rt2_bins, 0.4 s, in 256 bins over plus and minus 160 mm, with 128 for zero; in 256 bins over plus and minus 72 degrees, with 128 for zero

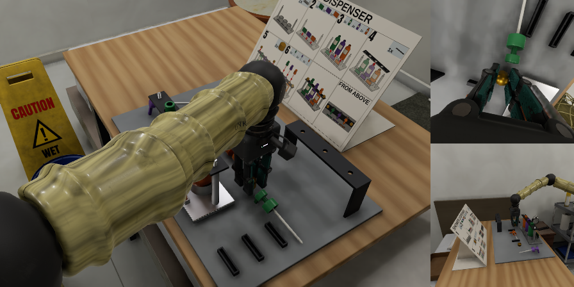R 821 -205 52, 0 0 -100, -96 -29 0, 23. Camera 592 -685 653, 22 69 -69, 95 -30 0

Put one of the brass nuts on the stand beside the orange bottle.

0 122 128 189 128 128 155 255
